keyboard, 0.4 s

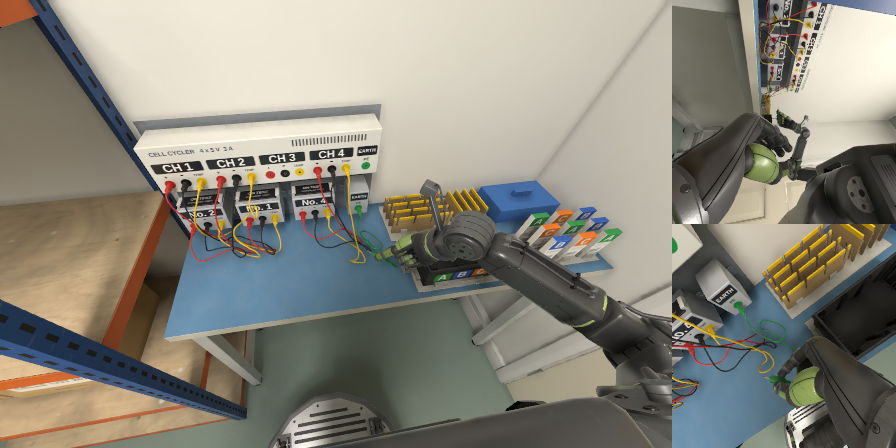R 108 501 342, -80 60 1, 47 61 63, 0, tips 16 37 124, 16 58 126, 6 45 63, -10 43 56, -22 42 51. L -218 563 -60, 75 -66 5, -7 -15 -99, 10, tips 15 -34 125, 21 -59 126, 4 -59 126, -13 -60 122, -28 -62 109. Base. Head -9 49. Camera 611, 0 75 66, 100 0 0

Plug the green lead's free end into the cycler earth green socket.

R> d7 r43 w34 k13 e20 j14 thumb -1 -5 2 index -2 5 2 middle 0 1 -1 L> x1
